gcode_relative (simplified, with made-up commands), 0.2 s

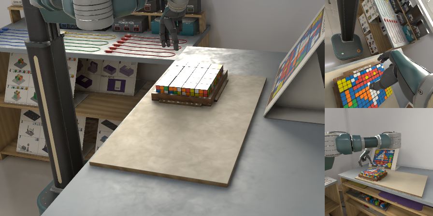R 422 -29 154, 12 -14 -98, -65 74 -18, 80, tips 15 -1 125, 24 95 125, 6 94 125, -10 40 66, -22 39 60. Base. Camera 942 -1360 657, -35 82 -46, 93 36 -6

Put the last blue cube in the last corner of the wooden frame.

G91 G1 X-1.1 Y-18.0 Z11.9 A1.1 B0.6 C-13.2 S79.8
